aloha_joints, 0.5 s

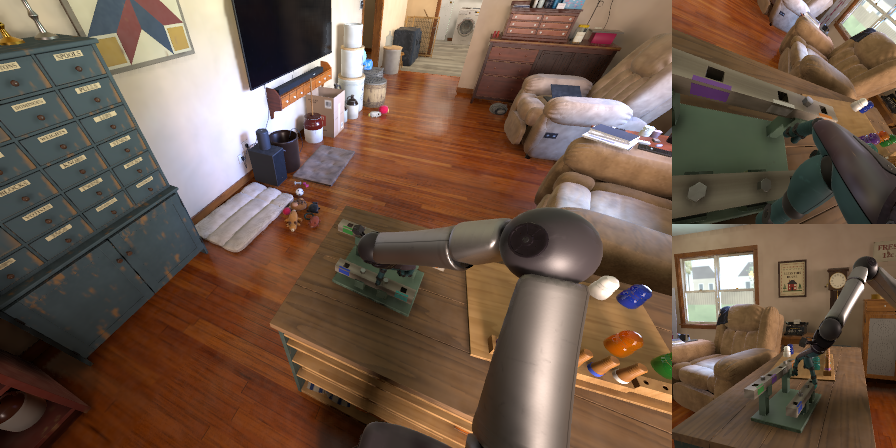R joints -8 49 39 97 -82 63 124, 540 227 114, 1 0 -100, 83 -56 0, 96, tips 15 -12 123, 24 106 124, 6 106 125, -10 41 66, -21 39 59. Torso joints 687. Base. Camera 18 189 797, 66 30 -69, 41 -91 0
[-0.140, 0.857, 0.689, 1.689, -1.429, 1.098, 2.159, 1.00, 0.015, -0.012, 0.123, 0.024, 0.106, 0.124, 0.006, 0.106, 0.125, -0.010, 0.041, 0.066, -0.021, 0.039, 0.059, 0.687, 0.000, 0.000, 0.000]

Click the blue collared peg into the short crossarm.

[0.194, 0.613, 0.743, 1.941, -1.486, 0.806, 1.904, 0.62, 0.015, 0.014, 0.124, 0.024, 0.083, 0.125, 0.006, 0.085, 0.125, -0.010, 0.041, 0.065, -0.021, 0.039, 0.059, 0.686, 0.000, 0.000, 0.000]
